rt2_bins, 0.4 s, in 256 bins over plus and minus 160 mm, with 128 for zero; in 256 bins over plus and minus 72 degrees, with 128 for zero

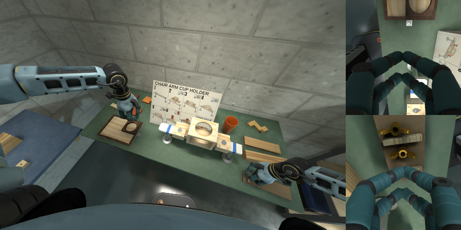R 297 -375 41, 8 19 -98, -92 39 0, 0, tips 19 -3 129, 19 5 130, -19 3 130, -19 -6 130. L 448 237 252, 0 0 -100, 98 -21 0, 0, tips 19 5 130, 19 -8 130, -19 -9 130, -19 5 130. Base. Camera 128 7 696, 62 7 -78, 11 -99 0

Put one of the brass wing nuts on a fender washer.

0 126 122 144 128 128 128 255 128 116 140 128 143 148 128 144 147 128 111 146 128 128 128 128 128 128 255 128 128 128 128 128 128 128 128 128 128 128 128 128 128 128
